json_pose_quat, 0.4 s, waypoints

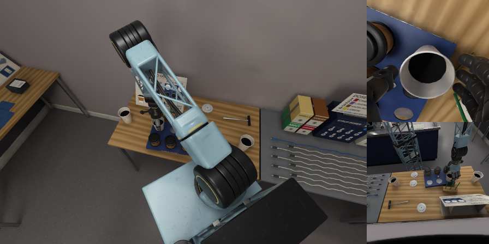R 678 -3 126, 0 0 -100, 94 -34 0, 102, tips 0 -64 176, 30 60 178, 0 61 178, -30 60 178. Base. Camera 1 169 1177, 47 -26 -84, -49 -87 0
{"arm": {"position": [0.678, -0.003, 0.126], "rotation": [0.001, 0.819, 0.573, 0.001], "gripper": 0.102, "thumb": [0.000, -0.064, 0.176], "index": [0.030, 0.060, 0.178], "middle": [0.000, 0.061, 0.178], "ring": [-0.030, 0.060, 0.178]}, "base": [0.000, 0.000, 0.000]}

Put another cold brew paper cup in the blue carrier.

{"arm": {"position": [0.682, 0.001, 0.172], "gripper": 0.100, "thumb": [0.000, -0.063, 0.176], "ring": [-0.030, 0.061, 0.178]}}
